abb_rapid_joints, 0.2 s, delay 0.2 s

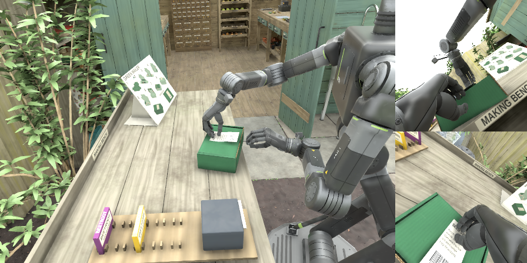R joints 58 18 -66 89 42 -80 51, 493 0 950, -21 6 -98, 96 23 -19, 10, tips 15 34 124, 21 60 125, 4 58 125, -12 61 122, -27 62 109. L joints 17 17 -88 102 -80 -88 95, 345 -11 920, 87 2 -49, -49 0 -87, 16, tips 15 -32 124, 21 -63 125, 4 -62 125, -12 -63 122, -28 -65 110. Torso joints 393. Base. Camera 264 904 1519, 28 -81 -51, -96 -29 -5
T_ROB_R: MoveAbsJ [57.8,17.6,-66.2,89.0,42.4,-79.6,51.0], vmax, fine, tool0;
T_ROB_R: g_MoveTo 10.2;
T_ROB_R: Set_thumb [14.6,34.3,124.3];
T_ROB_R: Set_index [21.1,60.4,125.3];
T_ROB_R: Set_middle [3.9,58.5,124.9];
T_ROB_R: Set_ring [-12.4,60.9,122.2];
T_ROB_R: Set_little [-27.3,61.7,109.3];
T_ROB_L: MoveAbsJ [16.6,17.0,-88.0,101.6,-80.2,-88.1,94.7], vmax, fine, tool0;
T_ROB_L: g_MoveTo 16.0;
T_ROB_L: Set_thumb [14.8,-31.6,124.1];
T_ROB_L: Set_index [21.1,-62.6,125.2];
T_ROB_L: Set_middle [3.7,-62.5,124.9];
T_ROB_L: Set_ring [-12.1,-62.5,121.6];
T_ROB_L: Set_little [-27.7,-65.0,109.6];
Set_torso [393.0];
Set_base [0.0,0.0,0.0];

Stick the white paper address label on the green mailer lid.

T_ROB_R: MoveAbsJ [57.0,17.6,-66.5,87.8,42.6,-78.6,50.5], vmax, fine, tool0;
T_ROB_R: g_MoveTo 23.9;
T_ROB_R: Set_thumb [14.7,33.5,124.3];
T_ROB_R: Set_index [22.1,70.2,128.3];
T_ROB_R: Set_middle [3.1,74.5,130.1];
T_ROB_R: Set_ring [-12.5,61.6,123.1];
T_ROB_R: Set_little [-27.3,61.6,109.4];
T_ROB_L: MoveAbsJ [16.5,17.0,-87.9,101.0,-80.2,-87.9,95.3], vmax, fine, tool0;
T_ROB_L: g_MoveTo 16.1;
T_ROB_L: Set_thumb [14.7,-31.6,124.1];
T_ROB_L: Set_index [21.4,-62.5,125.0];
T_ROB_L: Set_middle [3.7,-62.2,124.5];
T_ROB_L: Set_ring [-12.1,-61.7,121.6];
T_ROB_L: Set_little [-27.6,-65.1,109.6];
Set_base [0.1,-0.1,0.0];
